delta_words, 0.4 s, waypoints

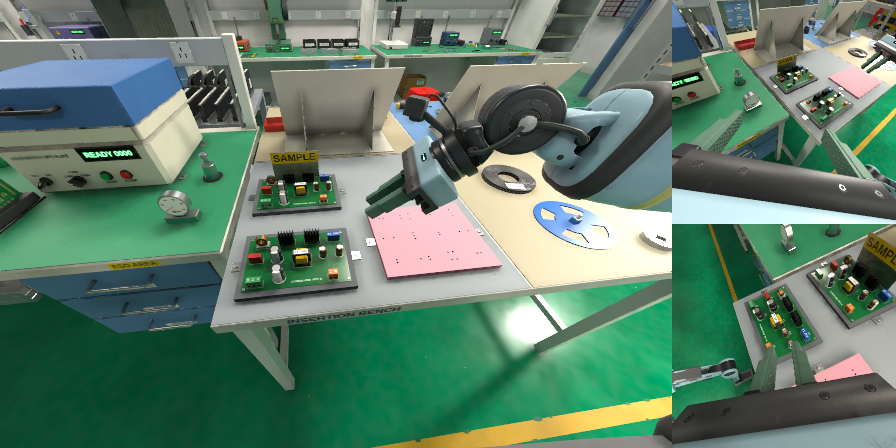R 65 248 292, -69 72 10, 14 -1 99, 22. L -423 134 145, 44 52 73, 81 13 -58, 110. Base. Head -3 45. Camera 420, 0 71 70, 100 0 0

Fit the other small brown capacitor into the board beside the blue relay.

done
